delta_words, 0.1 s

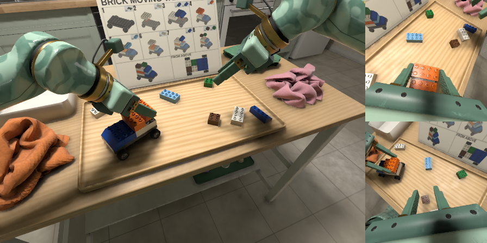R 98 230 395, -56 79 25, 41 0 91, 37. L -102 289 341, 46 77 44, 69 0 -72, 62. Base. Head -21 45. Camera 379, 0 71 70, 100 0 0

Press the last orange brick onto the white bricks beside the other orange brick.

R right 0 L left 1 down 5 near 1 tipaway 0 close 15 B500500500 E500501
